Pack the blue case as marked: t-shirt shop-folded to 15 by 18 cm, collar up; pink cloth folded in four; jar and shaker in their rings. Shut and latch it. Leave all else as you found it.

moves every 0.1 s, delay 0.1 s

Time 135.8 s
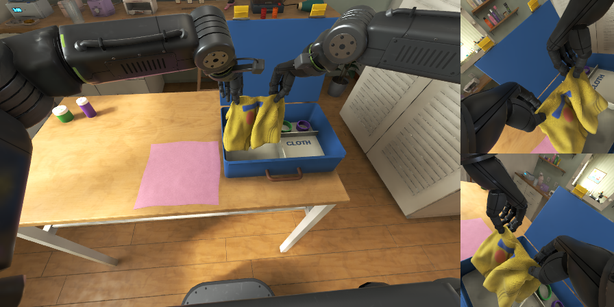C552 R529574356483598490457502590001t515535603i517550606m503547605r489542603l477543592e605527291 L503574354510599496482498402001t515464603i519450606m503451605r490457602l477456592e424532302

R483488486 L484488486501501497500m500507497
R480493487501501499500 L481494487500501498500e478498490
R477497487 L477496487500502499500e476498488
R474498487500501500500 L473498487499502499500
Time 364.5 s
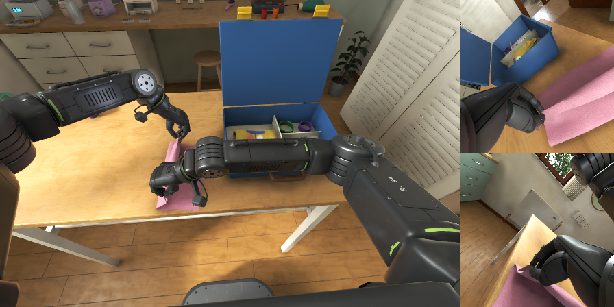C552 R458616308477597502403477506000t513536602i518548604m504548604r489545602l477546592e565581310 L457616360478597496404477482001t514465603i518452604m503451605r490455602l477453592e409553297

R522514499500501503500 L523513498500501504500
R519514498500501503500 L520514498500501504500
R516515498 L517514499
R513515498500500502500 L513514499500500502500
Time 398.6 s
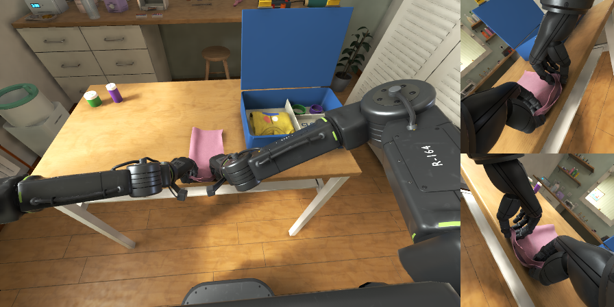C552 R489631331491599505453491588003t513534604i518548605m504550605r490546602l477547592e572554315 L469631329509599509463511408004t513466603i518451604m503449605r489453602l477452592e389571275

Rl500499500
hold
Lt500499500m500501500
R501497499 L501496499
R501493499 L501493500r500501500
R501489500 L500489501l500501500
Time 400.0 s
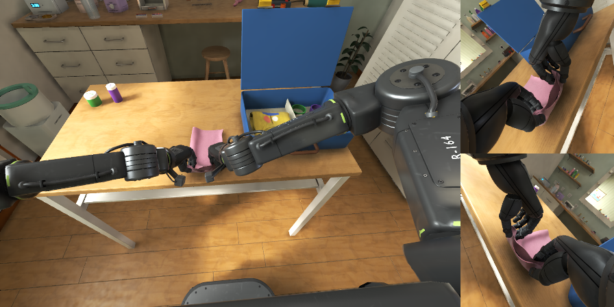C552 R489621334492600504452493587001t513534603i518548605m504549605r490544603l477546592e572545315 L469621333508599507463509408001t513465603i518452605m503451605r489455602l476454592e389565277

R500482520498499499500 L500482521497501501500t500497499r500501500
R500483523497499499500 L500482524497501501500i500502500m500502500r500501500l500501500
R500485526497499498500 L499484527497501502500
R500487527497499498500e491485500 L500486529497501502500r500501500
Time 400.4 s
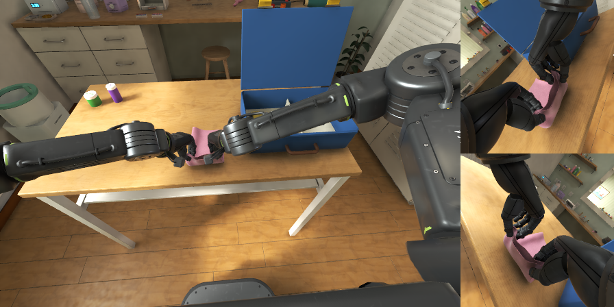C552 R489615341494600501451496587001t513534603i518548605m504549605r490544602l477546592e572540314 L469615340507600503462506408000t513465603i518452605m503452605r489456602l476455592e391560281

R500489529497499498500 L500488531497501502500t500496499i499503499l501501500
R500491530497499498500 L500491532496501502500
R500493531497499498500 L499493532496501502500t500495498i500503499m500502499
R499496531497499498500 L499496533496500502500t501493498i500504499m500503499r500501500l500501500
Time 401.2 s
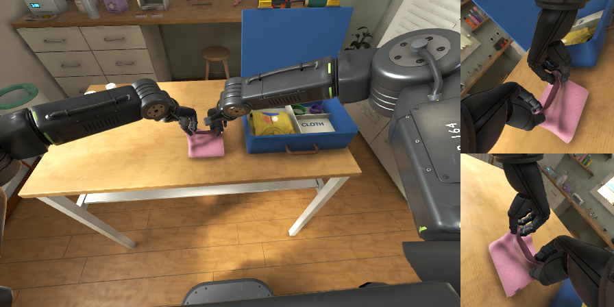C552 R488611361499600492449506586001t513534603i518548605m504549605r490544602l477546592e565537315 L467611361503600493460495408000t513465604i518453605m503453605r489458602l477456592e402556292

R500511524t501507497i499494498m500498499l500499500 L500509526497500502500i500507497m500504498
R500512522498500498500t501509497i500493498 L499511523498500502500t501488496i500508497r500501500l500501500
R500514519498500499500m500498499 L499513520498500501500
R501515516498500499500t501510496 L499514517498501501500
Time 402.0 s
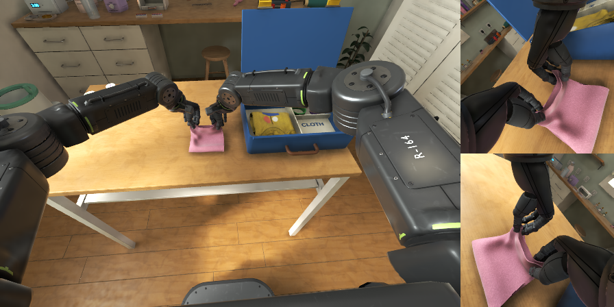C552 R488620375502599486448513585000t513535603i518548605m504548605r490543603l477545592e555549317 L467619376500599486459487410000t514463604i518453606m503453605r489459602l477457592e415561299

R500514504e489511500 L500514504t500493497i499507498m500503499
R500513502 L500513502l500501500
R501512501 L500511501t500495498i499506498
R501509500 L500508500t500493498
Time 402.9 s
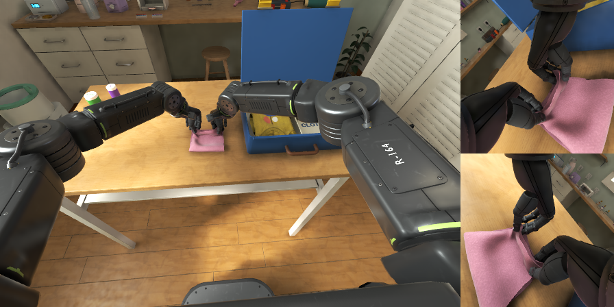C552 R488628378502599486449513585000t513535603i518548605m504548605r490543602l477545592e551554317 L467627378499599486459487410000t514464604i518453606m503454605r489460602l477458592e419565300

R500500500i500493497 L501499501
R499500501502499501500t500504498i500496498m500500499r500503500l500502500 L501500502501500499500t499498499i499503499m500501499r500497500l500497500
R498500503503499502500t500496500i500501499m500503500r500507500l500506500 L502500503503500499500t499506500i500497500m500496500r500490501l499493500
R499500503504500502500t499493501i500503500r500507500l500506500 L502500503505500498500t499505501i500499500m500498500r500493500l500493500
R499500504506500503500t499489502i500507501m500506501r500508500l500508500 L502499503506500497500t499511501i500493500m500492501r500490500l499490500
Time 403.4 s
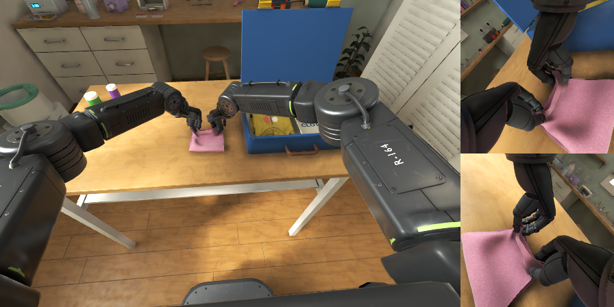C552 R487628379501599488448511585003t513534603i518548605m504550604r490547602l477549592e551555317 L467627379500599488459489410002t513467604i518452605m503452605r489454603l476454592e420565300

R499500505507500504500t500492502i500505501m500503501 L501499503507500497500t500504500i500498500m500497500r500496499l500495500
R499500506507500504500t500494500i500504500m500504500r500505500l500505500 L501499504507500497500t500506500i500494500m500494500r500493500l500493500
R500501506506500504500t500498500m500502500l500503500 L500500505507500497500l501495500
R500501505505500503500 L500501504506500497500
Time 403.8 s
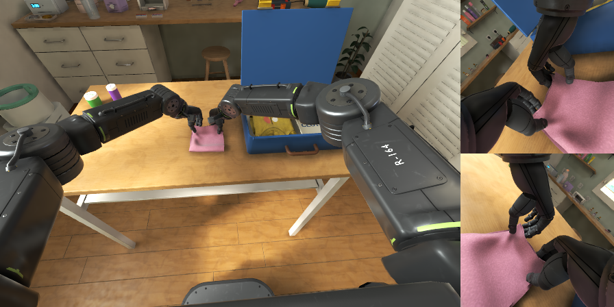C552 R487628381497600495448503585018t513524604i518555605m504554605r490555602l477556592e552555317 L467627381503600495459497409015t512474604i518447605m503446605r489446602l476445592e418566300

R501502505505500503500 L500502504506500497500i500499500
R501502505505500503500 L500501503505500498500
R501501504 L500500503504500498500
R501498503 L500498502
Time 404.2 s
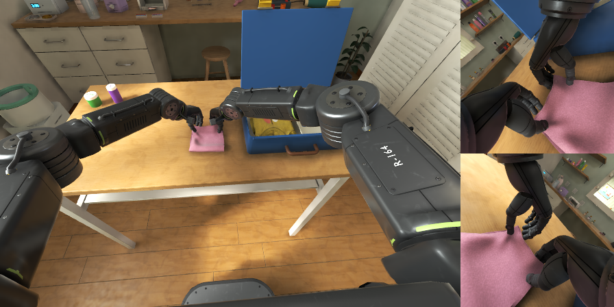C552 R486629383494600500448496585019t512524605i518555605m504555605r490556602l477557592e553556317 L467627383506600502459504409019t512476605i518445606m503445605r489444602l477443592e417568299

R500495501501500501500 L500496501
R500491500 L500492500
R500487499 L500488499
R501484497 L501485498e499490503
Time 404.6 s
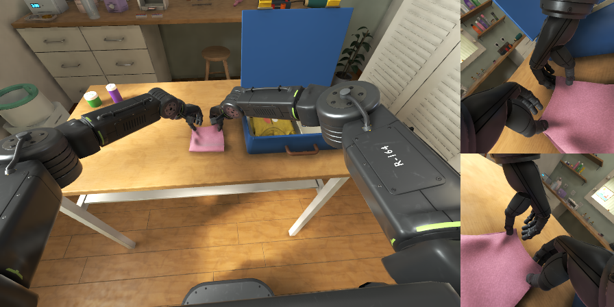C552 R486628385493600501448495585019t512524605i518555605m504555605r490556602l477557592e553556316 L467626384507600503459506409019t512476605i518445606m503445605r489444602l477443592e417568299

R501482496e503487501 L501484497e498490502
R501481494 L501483496
R501482494 L501483495
R500487494 L500488496
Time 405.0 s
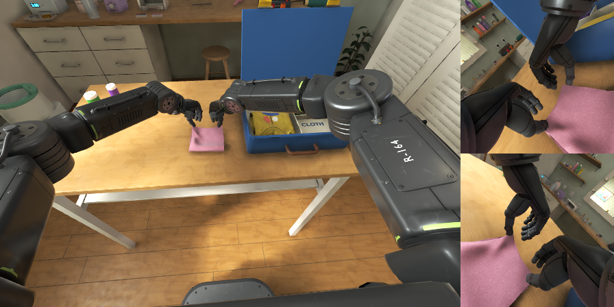C552 R486621384493600502448495585019t512524605i518555605m504555605r490556602l477557592e554552317 L467620384507600503459506409019t512476605i518445606m503445605r489444602l477443592e415564299

hold
R501497498
hold
hold
Rt500499500 L499498497
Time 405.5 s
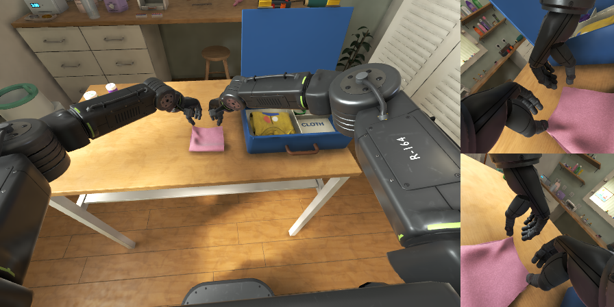C552 R487619383493600502448495585019t512524605i518555605m504555605r490556602l477557592e556549317 L467618383507600503459506409019t512476605i518445606m503445605r489444602l477443592e414563298

R500499498500501500500t500498500i500501500m500501500r500501500l500502500 L496497496500501500500
R499498497500502500500 L492495494500503501500
R499498496500502499500t500497500i500503500m500503500r500503500l500503500 L488493492500504501500t500501500i500499500l500499500
R499498496500503499500e499503500 L483491490500506501500
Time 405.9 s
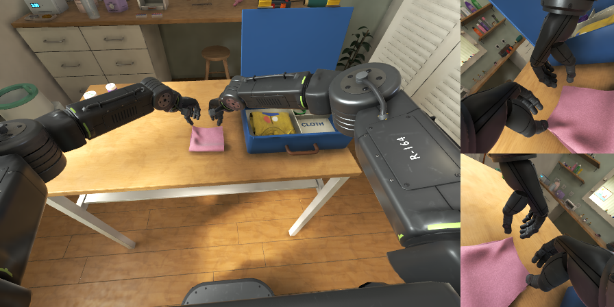C552 R486619383493600502449495586021t512522605i518556605m504556605r490557602l477559592e555549317 L465618382507600503457506410019t512476605i518445606m503445605r489444602l477443592e413562298

R498498495500504499500t500498500m500503500r500503500l500502500 L480490489500506501500m500499500r500499500
R498497495500505499500t500497500i500503500m500503500r500503500l500503500 L479490488499507501500
R497497494500505499500 L479490489499507501500t500501500l500499500
R497497494500506499500t500496500i500504500m500503500r500503500l500504500 L478490489499507501500
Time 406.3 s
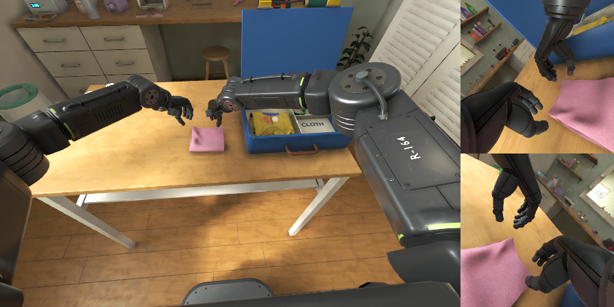C552 R486619382494600502453496588028t512519605i518560605m504560605r490560602l477562592e555549317 L459615379506600502451505413021t512477605i518444606m503444605r489443602l477442592e407561295

R497497493500506499500t500498500i500502500l500502500 L477491491500507501500
R497497494500506500500t500496500i500504500m500504500r500504500l500504500 L477491492500507501500
R497498494500506499500t500498500i500502500m500502500r500502500l500502500 L477491493500507501500
R497499494500506499500t501495500i500505500m500505500r500505500l500504500 L477492493500507502500
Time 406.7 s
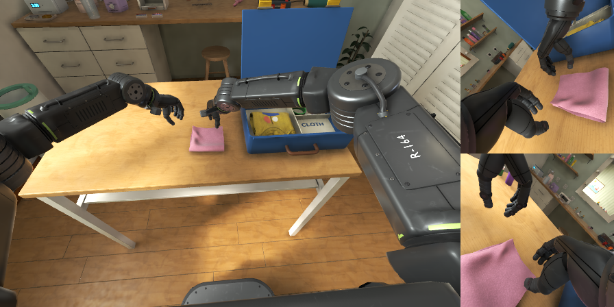C552 R485618380495600502459496591035t512516605i518564605m504564605r489564603l477566592e554547317 L451612376505600502444504418021t512478605i518444606m503444605r489443602l477441592e402561291

R497499494500506499500t501498500i500502500m500502500r500502500l500502500 L477492493500507502500
R497499494499506499500t500495500i500505500m500505500r500505500l500505500 L476492494500508502500
R497499493499506499500t500498500i500502500m500502500r500502500l500502500 L476492494499508502500
R496499493499506499500t500494500i500505500m500505500r500505500l500503500 L476493495499508502500
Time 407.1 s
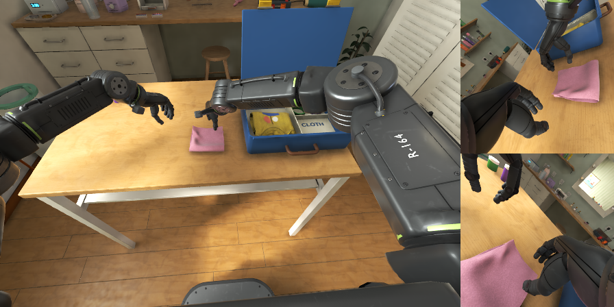C552 R483618379496600502465497594044t513511605i518568605m504568605r489568603l477571592e553546317 L443609374503600501437503423022t512478605i518444606m503444605r489443602l477441592e398560288

R496499493500506499500t500498500i500502500m500502500r500502500 L476494495499507502500e496496497
R496499494500506499500t500494500i500505500m500505500r500505500l500504500 L478494495500507502500
R497499494500506499500t500498500i499502500m500502500r500502500 L480494496500506502500
R497499493500506500500t500494500i499505500m500505500r500505500l500505499 L485495496500505501500
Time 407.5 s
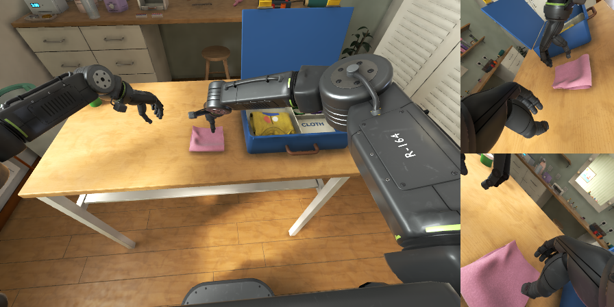C552 R482618377498600501472498596053t512507605i518572605m504572605r489573603l477574592e550546317 L435607373501600500430501428022t512478605i518444606m503444605r489443602l477441592e396559286

R496500493500506500500t500497500i500502500m500502500r500502500l500502499 L490497497
R496501492500506500500t500494500i500505500m500506500r500506500l500504498 L495498498
R495501492500506499500t500497500i500503500m500503500r500503500l499503499
R495502492500507499500t500495500i500505500m500505500r500505499l499506498
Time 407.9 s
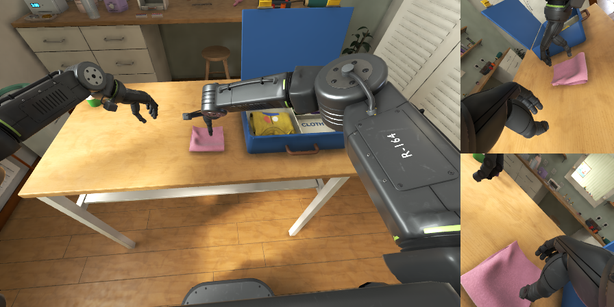C552 R480618375498600501479498598063t512501605i518577605m503577605r489578603l478576591e548545317 L431607372501600500428501431022t512478605i518444606m503444605r489443602l477441592e395559285

R495502492501507499500t500497500e492509500
R495504492501507500500t500495500i500505500m500505500r500505500l500505498e493510500
R495505492500506500500t500497500i500503500m500503500r500503500
R496505493500506500500t500496500i500504500m500505500r500505500l500504498
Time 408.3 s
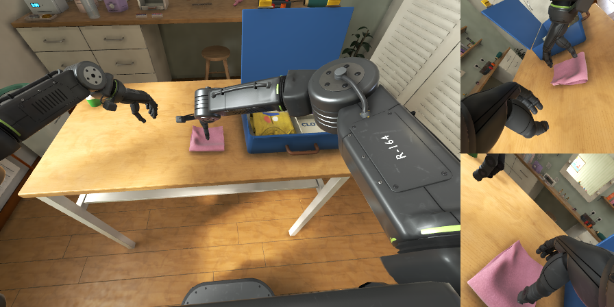C552 R478619372499600502487498599074t512496605i518582605m503582605r489583602l477582589e546547316 L431606372501600500428500431022t512478605i518444606m503444605r489443602l477441592e395559285

R497506494500506500500i500503500r500503500
R498507495500507499500t500496499i500504499m500504500r500504500l499503498
R499508496500506499500m500503500
R500512497
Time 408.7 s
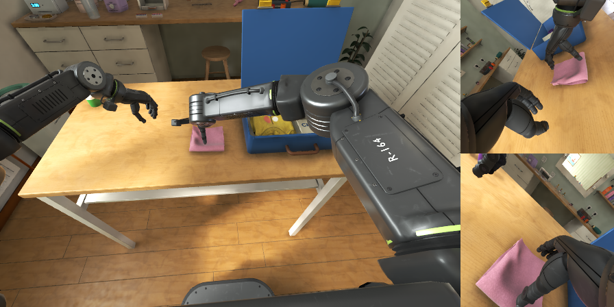C552 R477621371500600502494498600081t512492604i518587605m503587605r489587602l477585587e543549316 L431607372500600500428500431022t512478605i518444606m503444605r489443602l477441592e395559285

R500516498500502500500l500502499
R500518498
R501519498
R501515499e498518499
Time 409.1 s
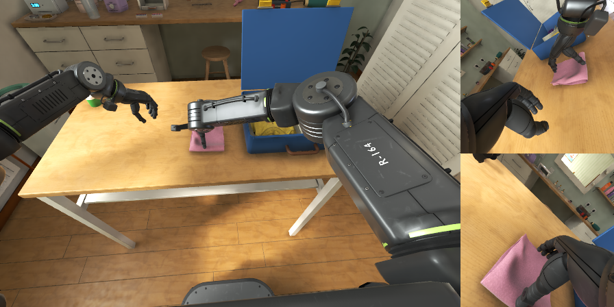C552 R477627370500600502497498600081t512491604i518588604m503588605r489588602l477586587e541552316 L431607372500600500428500431022t512478605i518444606m503444605r489443602l477441592e395559285

R501511499e499516499
Re501512499
hold
Rt501501500
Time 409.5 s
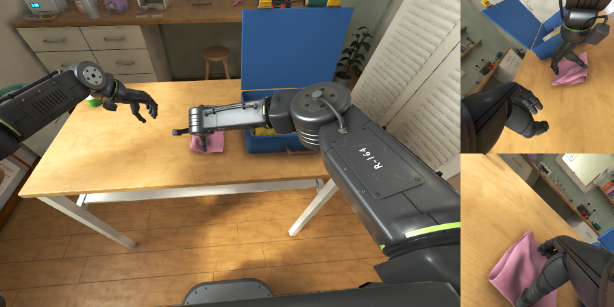C552 R477630370500600502497498600081t512490603i518588604m503588605r489588602l477587586e541556316 L431607372500600500428500431022t512478605i518444606m503444605r489443602l477441592e395559285

R501500499
hold
hold
R502501499m500499500
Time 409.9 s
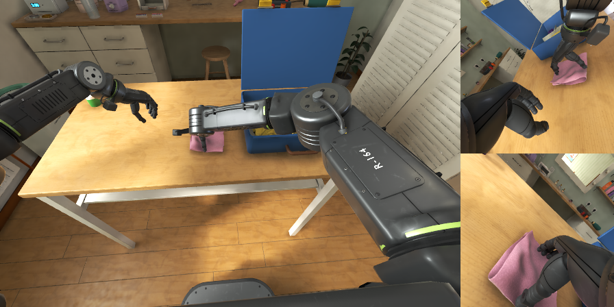C552 R477630370500600502497498600081t513491603i518588604m503588605r489588602l477587586e541557316 L431606372500600500428500431022t512478605i518444606m503444605r489443602l477441592e395559286

Rt500503501i500497501m500496500r500498500l500498501
R501502499t500504501
R501501499m500496500
Rt500503501
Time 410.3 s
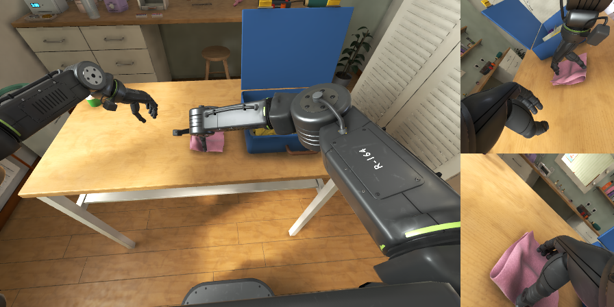C552 R477631371500600502497498600081t513493604i518586605m503587605r489586602l477585587e541557316 L431606372500600500428500431022t512478605i518444606m503444605r489443602l477441592e395559286

Rt500501500m500496500
Rt500503501i500498501m500498501r500495500l500499501
Rt500509501i500495501m500497500r500493500l500496502
Rt500514502i500492502m500496501
Rt500514501i500492501m500495500
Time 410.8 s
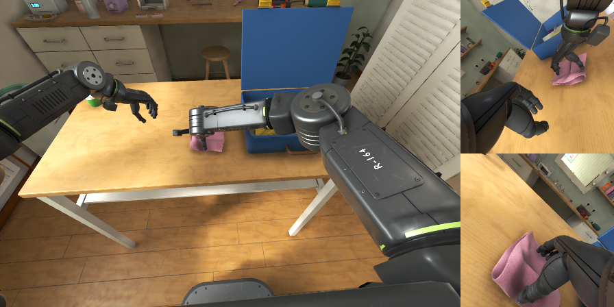C552 R477631371500600502497498600073t513499605i518584606m503585605r489581602l477582589e541557316 L431606372500600500428500431022t512478605i518444606m503444605r489443602l477441592e395559286

Rt500511501i500493501r500499500l500499500
Rt501508500m500497500r500499500
Rt501506499i500495500m500497500r500498500l499499500
Ri500495500r500497500
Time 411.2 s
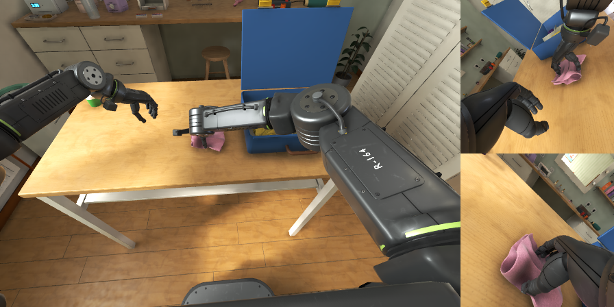C552 R477631371500600502497498600057t513510606i518579606m504581605r489579602l478577591e541557316 L431606372500600500428500431022t512478605i518444606m503444605r489443602l477441592e395559286

Rt500505499i500494500m500496500r500496500l499499500
R501502498t500507498i500491499m500493500r500493500l500497500
Rt500507498i500490499m500492500r500493500l500496500
Ri500491499m500492500r500493500l499496499
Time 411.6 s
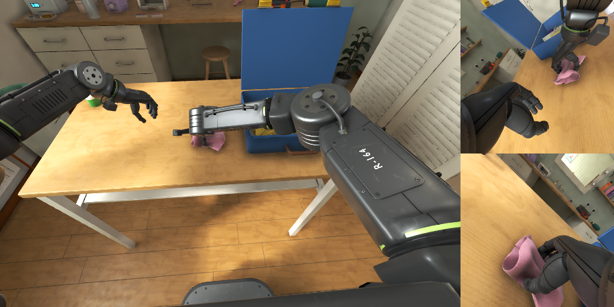C552 R477631371500600502497498600045t513517604i517573606m504575605r489573602l478571593e541557316 L431606372500600500428500431022t512478605i518444606m503444605r489443602l477441592e395559286

Rt500502500m500494500r500494500l499498499
Rt500498500i500497500m500497500r500497500l500496499
Rt499493501i500500501r500501500l499503499
Rt499490501i500502500m500500501r500504500l499505500
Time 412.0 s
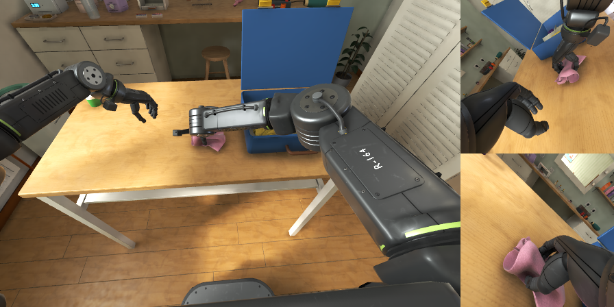C552 R477631371500600503497497600038t513519604i517568605m504570605r489566602l478567592e541557316 L431606372500600500428500431022t512478605i518444606m503444605r489443602l477441592e395559286

Rt499491501m500501501
Ri500502500l500502500
hold
hold
Rt500502500i500499500m500497500r500498500l500498500
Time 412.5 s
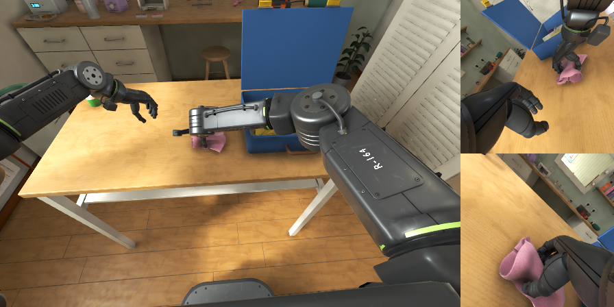C552 R477631371500600503497497600048t512509605i517569605m504570605r489570602l477572592e541557316 L431606372500600500428501431022t512478605i518444606m503444605r489443602l477441592e395559286

Rt501505500i500498500m500499500r500494500l500494500
Rt501510499i500495500m500498500
Rt501514498i500492500m500496500r500496500l500496500
Rt501513498i500491499m500495500r500497500l500497500
Rt500510498i500491499m500494500r500496500l500496500
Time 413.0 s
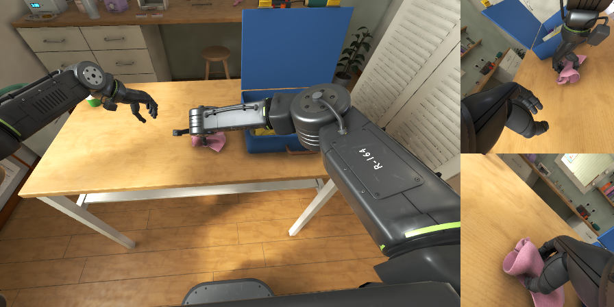C552 R477631371500600503497497600034t513520604i517565605m504568605r489564602l477566592e541557316 L431606372500600500428500431022t512478605i518444606m503444605r489443602l477441592e395559286

Rt500506499i500492499m500494500r500494500l500495500
Rt500504499m500495499r500495500l500495500
Rt500504500i500494500m500495500r500495500l500496500
Rt500505499i500494499m500496500l500497500
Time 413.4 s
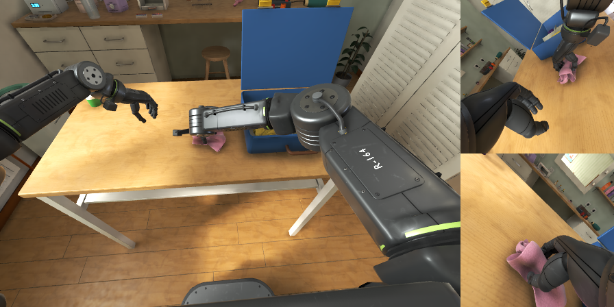C552 R477631371500600502497498600021t513526603i517559605m504561604r489558602l477560592e541557316 L431606372500600500428500431022t512478605i518444606m503444605r489443602l477441592e395559286

Rt500505499i500494499r500497500l500497500
Rt501506499i500494499m500496500r500497500l500496500
Ri500495499r500497500
Rt501505499i500495499m500497500r500497500
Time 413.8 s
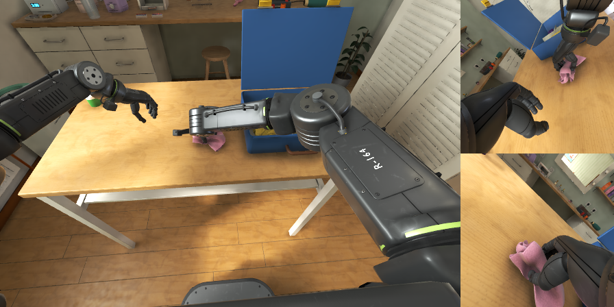C552 R477631371500600502497498600014t513530602i517555604m504557604r489555602l477556592e541557316 L431606372500600500428500431022t512478605i518444606m503444605r489443602l477441592e395559286

Rt501506498i500495499m500497499r500497500l500498500
Ri500495499l500498500
Rm500497500
hold
Rr500498500l500499500
Rt500505499
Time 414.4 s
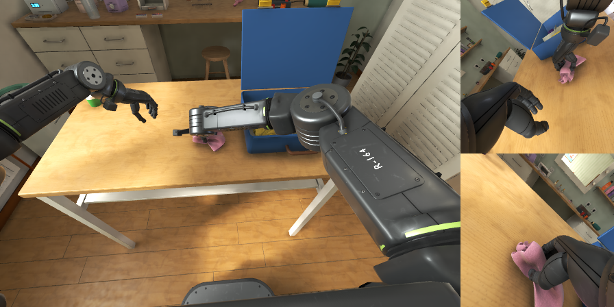C552 R477631371500600502497498600009t514531602i517552604m504554604r489551602l477553592e541557316 L431606372500600500428500431022t512478605i518444606m503444605r489443602l477441592e395559286

Ri500495500
Rt500506499m500498500l500499500
Ri500495499r500498500l500498500
Rt501507498i500494498m500497499r500497500
Rt501508497m500496499l500498500
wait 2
R501500498r500498499
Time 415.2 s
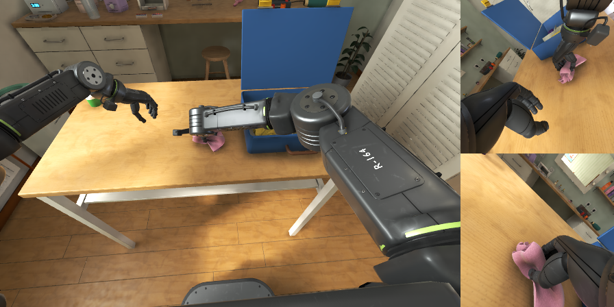C552 R477631371500600502497498600007t513532603i518551605m504552604r489550603l477550592e541557316 L431606372500600500428500431022t512478605i518444606m503444605r489443602l477441592e395559286

R501496498
R501490499
R502483499i500494499
R502477499
R502475498l500499500
